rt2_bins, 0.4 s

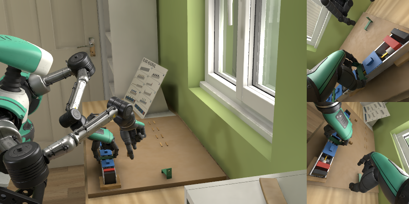R 523 -205 139, 16 -4 -99, 26 97 0, 41, tips 15 9 125, 15 85 126, 6 44 74, -10 40 66, -21 39 59. L 437 -71 65, 10 26 -96, -100 2 -9, 32, tips 15 -12 124, 16 -75 125, 6 -45 62, -11 -43 56, -22 -42 51. Base. Camera 396 -1399 686, 16 94 -30, 98 -18 -4

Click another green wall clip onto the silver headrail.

0 139 129 129 131 128 67 147 128 128 128 128 128 128 128 128 128 128 128 128 128 128 128 128 128 124 128 128 128 162 128 147 131 126 109 132 128 128 128 128 128 128 128 128 128 128 128 128
